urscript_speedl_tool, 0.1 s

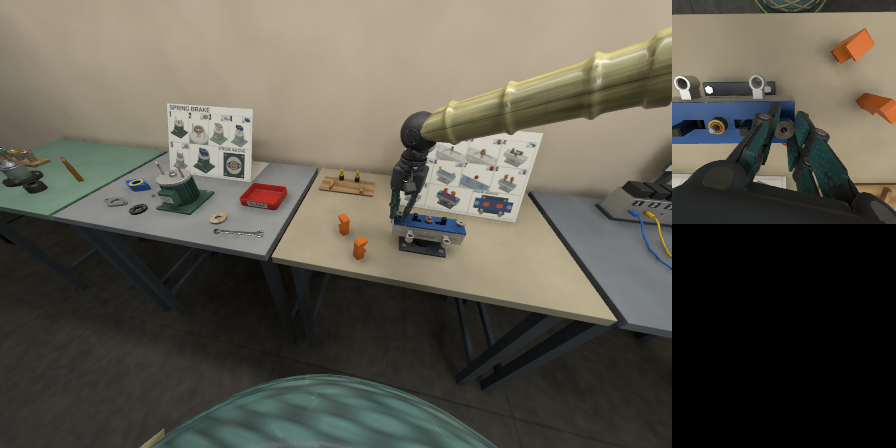R 191 416 519, 0 100 0, -86 0 50, 21. Base. Camera 532, 0 67 74, 100 0 0

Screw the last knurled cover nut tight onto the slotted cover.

speedl(in_tool([0.000, 0.000, 0.000, 0.02, -0.01, 1.97]), a=5)
rq_move(255)
set_base([0.000, 0.000, 0.00])
